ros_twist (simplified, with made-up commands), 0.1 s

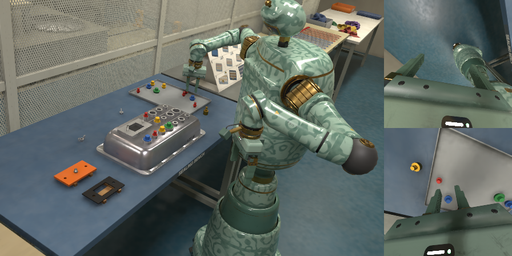R 245 -443 96, -1 1 -100, 98 -21 -1, 32. L 293 382 211, 0 0 -100, 0 -100 0, 110. Base. Camera 729 1237 839, -26 -84 -48, -97 21 15

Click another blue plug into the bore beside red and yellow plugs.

right_twist: {linear: {x: -0.085, y: -0.176, z: -0.079}, angular: {x: 0.00, y: 0.00, z: 0.00}}
right_gripper: {position: 0.032}
left_twist: {linear: {x: 0.000, y: 0.000, z: 0.000}, angular: {x: 0.00, y: 0.00, z: 0.00}}
left_gripper: {position: 0.110}
cmd_vel: {linear: {x: 0.000, y: 0.000}, angular: {z: 0.00}}
